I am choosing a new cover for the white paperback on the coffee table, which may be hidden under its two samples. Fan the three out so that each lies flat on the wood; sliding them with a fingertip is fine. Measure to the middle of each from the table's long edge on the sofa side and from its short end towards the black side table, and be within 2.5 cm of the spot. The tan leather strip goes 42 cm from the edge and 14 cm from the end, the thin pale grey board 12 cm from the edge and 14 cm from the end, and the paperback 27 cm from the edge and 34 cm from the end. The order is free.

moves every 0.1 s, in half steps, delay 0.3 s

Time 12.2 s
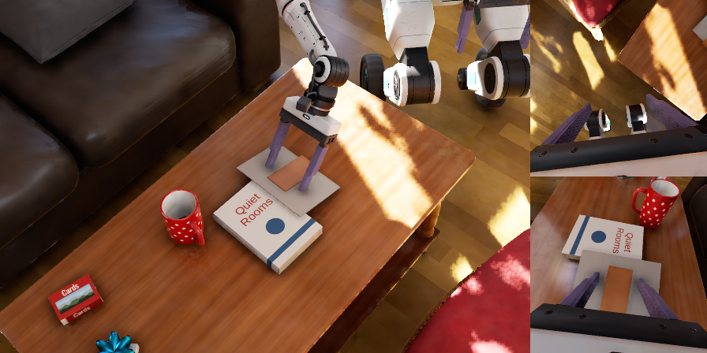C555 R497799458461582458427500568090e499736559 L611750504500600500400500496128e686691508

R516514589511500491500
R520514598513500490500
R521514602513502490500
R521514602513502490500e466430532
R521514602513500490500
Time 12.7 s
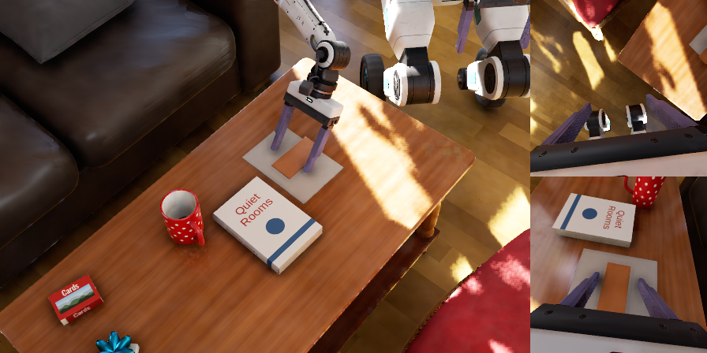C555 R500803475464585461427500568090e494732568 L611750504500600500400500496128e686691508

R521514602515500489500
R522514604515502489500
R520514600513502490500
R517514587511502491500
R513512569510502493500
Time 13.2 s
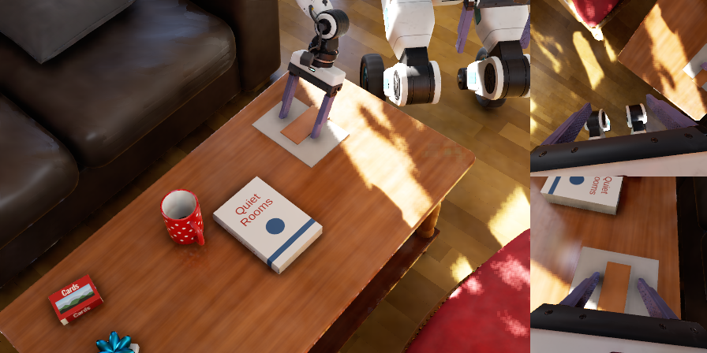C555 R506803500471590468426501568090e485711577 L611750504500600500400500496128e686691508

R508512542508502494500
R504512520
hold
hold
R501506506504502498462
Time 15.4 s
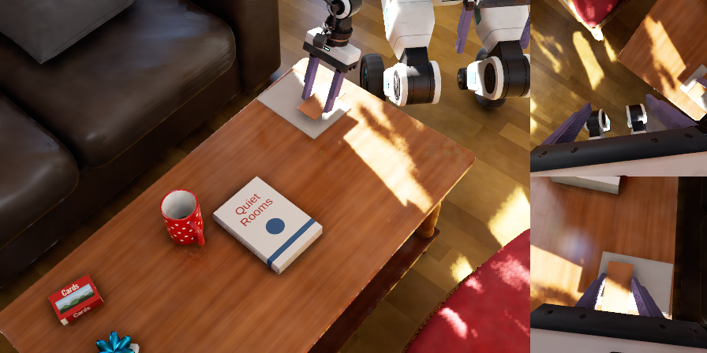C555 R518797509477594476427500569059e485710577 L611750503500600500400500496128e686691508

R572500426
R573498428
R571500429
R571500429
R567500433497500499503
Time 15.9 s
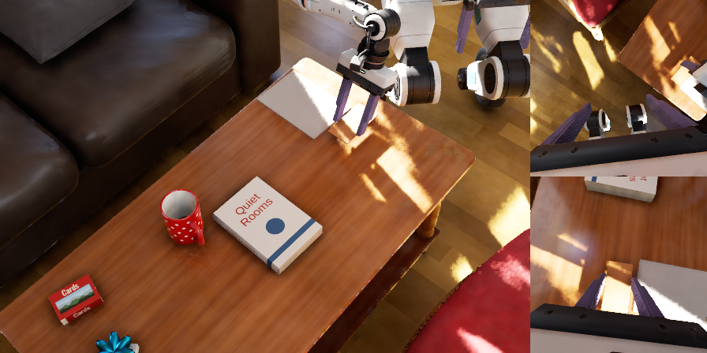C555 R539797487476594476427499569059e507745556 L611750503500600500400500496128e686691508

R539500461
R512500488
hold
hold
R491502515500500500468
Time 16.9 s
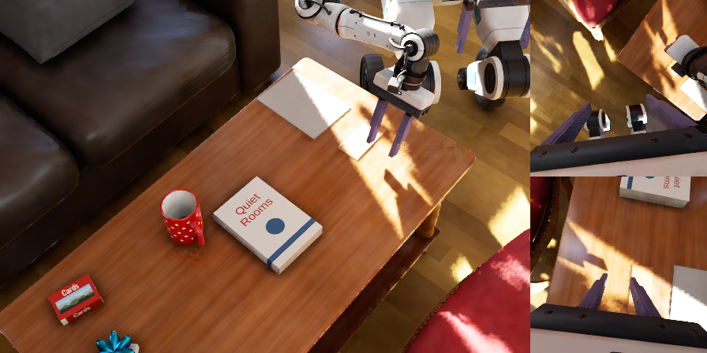C555 R552797475477594475427500568052e518749546 L611750503500600500400500496128e686691508

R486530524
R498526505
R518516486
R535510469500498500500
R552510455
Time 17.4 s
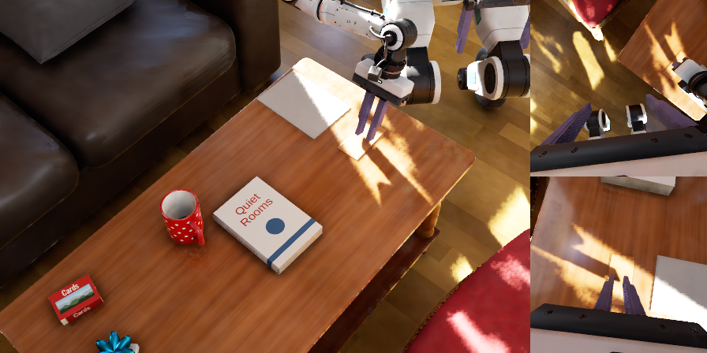C555 R544803487477594475426500567020e509748559 L611750503500600500400500496128e686691508

R565510445
R570510441
R569510443
R560510452e557500451
R547510464
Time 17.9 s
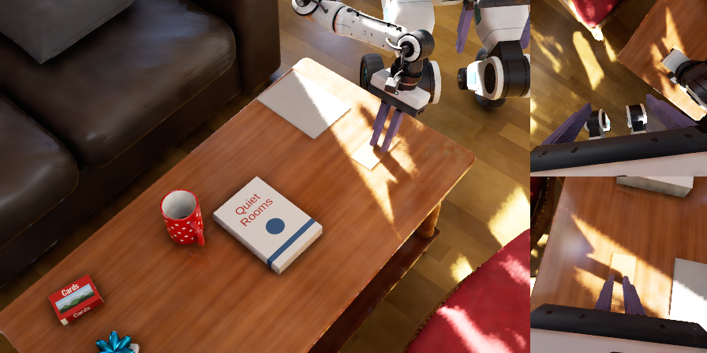C555 R554803478477594474426500567019e519752549 L611750504500600500400500496128e686691508

R528510479
hold
hold
hold
R503510501
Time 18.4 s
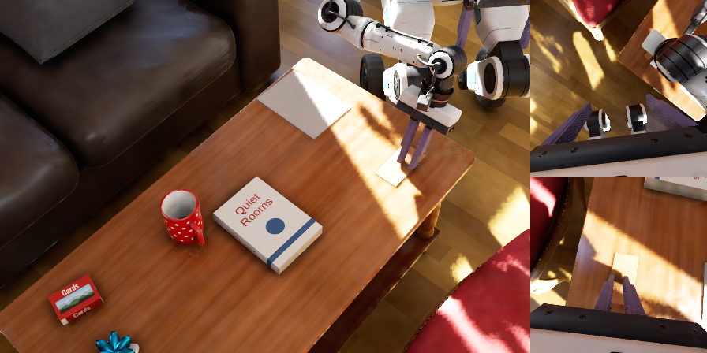C555 R567803466477594474426500567020e532752538 L611750504500600500400500496128e686691508

R497498499
R489474494
R463456481500502500540
R438454469498502501540
R417468460498502501540
R408478456499502503540
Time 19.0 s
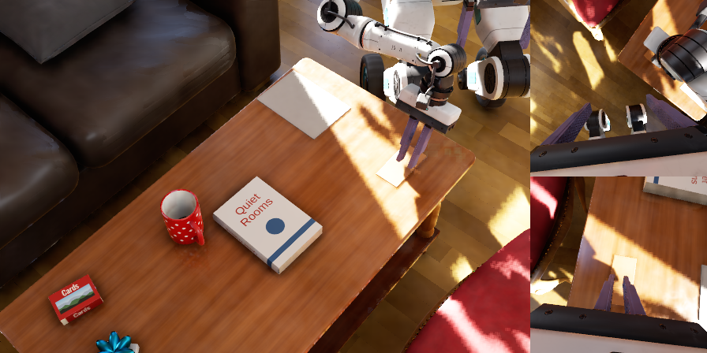C555 R563798464477594474426500567020e530750537 L611750503500600500400500496128e686691508

R407484454499502503536
R407486454496502502500e465470496
R405490454496502502500
R404492455497502503500
R405492454497502503500
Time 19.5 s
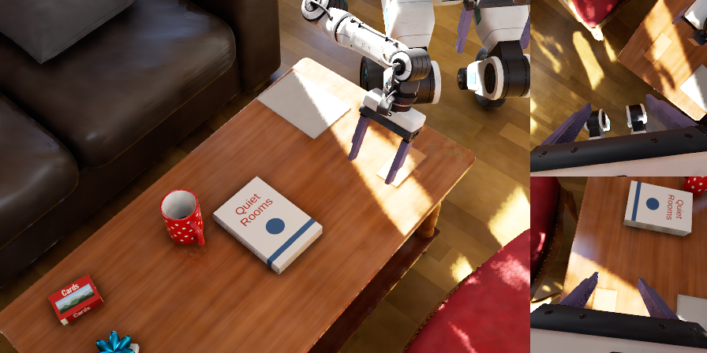C555 R541792454475593474427500568090e523744536 L611750503500600500400500496128e686691508

R405492454496502502500
R405496454496502502500
R405498454497502503500
R407500454497502503500
R407500454495502504500
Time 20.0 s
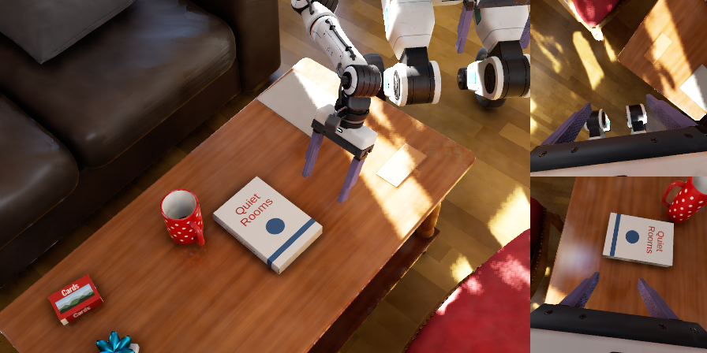C555 R514790442473592472428500570090e516737534 L611750503500600500400500496128e686691508

R419502460
R440502468496502502500
R462502479
hold
R499500498499500503500
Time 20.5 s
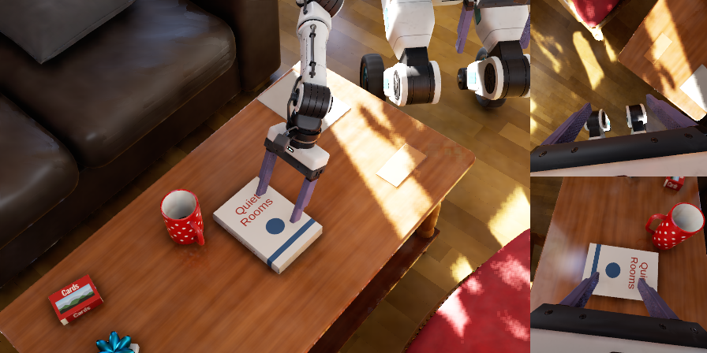C555 R488791430471591471430500571090e520727524 L611750503500600500400500496128e686691508

R500500500
hold
R499510498498500501500
R498528496495498504500
R497540497495496504500
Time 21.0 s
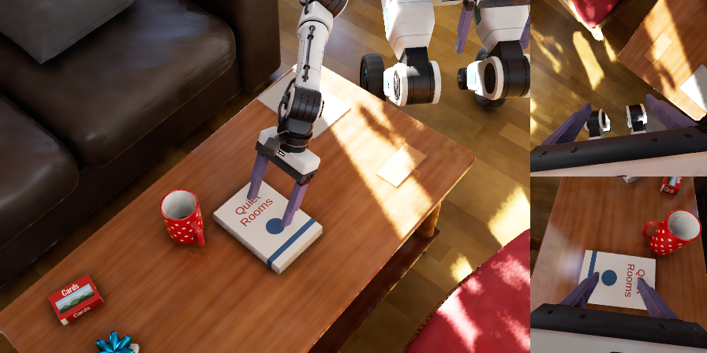C555 R486791429470591470430500572090e521726523 L611750503500600500400500496128e686691508

R498538496
R505528506
R518522525504500498500
R530522548506500495500
R538522566508498492500e453532558
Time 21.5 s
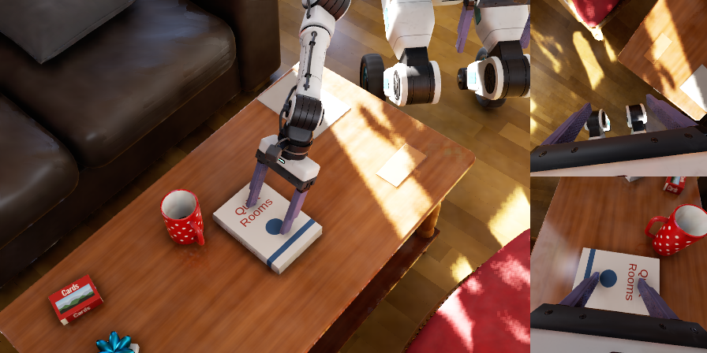C555 R486797428468589467429500570090e522728523 L611750504500600500400500496128e686691508

R544522575509498491500e452524561
R548522577511498491500
R546522578511498491500
R546522578511498491500
R542522571511500491500
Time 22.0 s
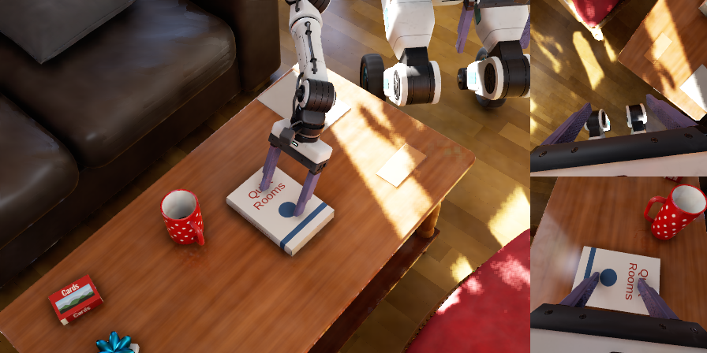C555 R494797441470590469428500569090e513734535 L611750504500600500400500496128e686691508

R537522558509500491500
R525522541
R515522524506500495500
hold
hold
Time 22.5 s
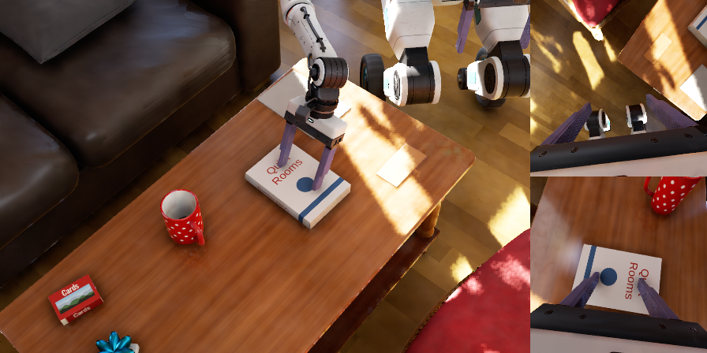C555 R504797456475593472427500568090e505737548 L611750504500600500400500496128e686691508

R506500513
R508474514505500496538
R511440515
R521420523
R527420532
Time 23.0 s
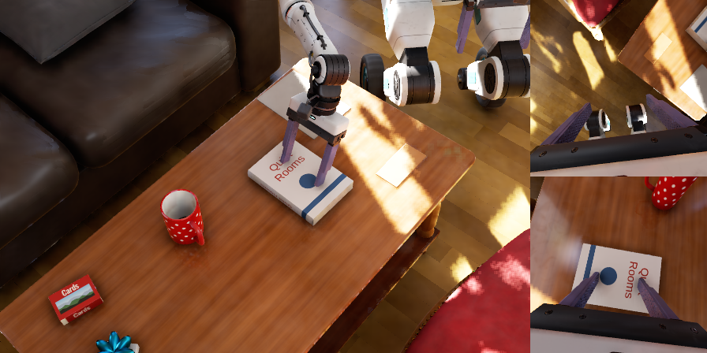C555 R506795459476594474427500568090e504736549 L611750503500600500400500496128e686691508

R531426535
R526440530
R518458521
R509478511
hold
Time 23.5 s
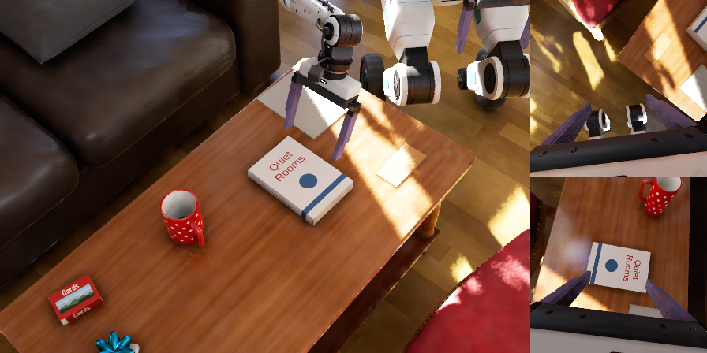C555 R513775466477594474426500568128e500731551 L611750503500600500400500496128e686691508

hold
hold
hold
hold
hold
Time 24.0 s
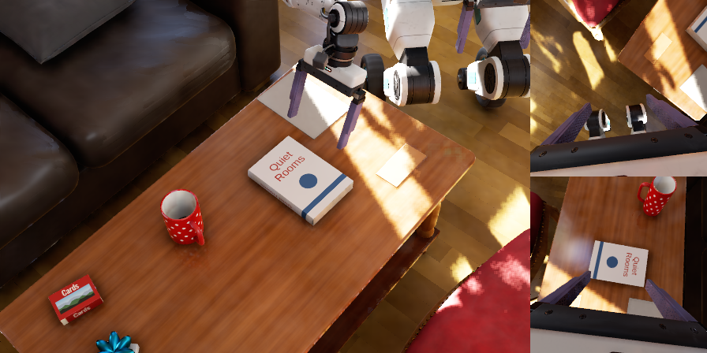C555 R514772468477594474427500568128e499731550 L611750503500600500400500496128e686691508

hold
hold
hold
hold
hold
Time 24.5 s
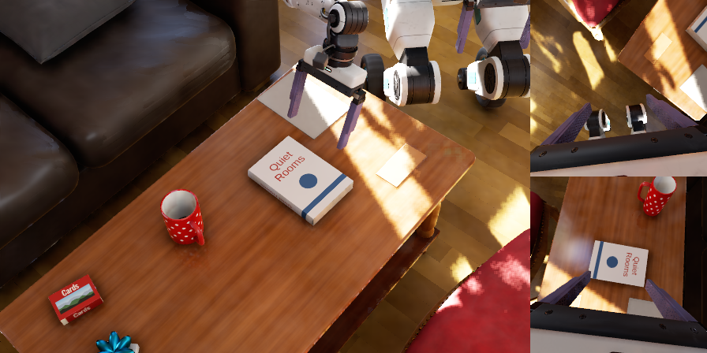C555 R514772468477594474427500568128e499731550 L611750503500600500400500496128e686691508

done
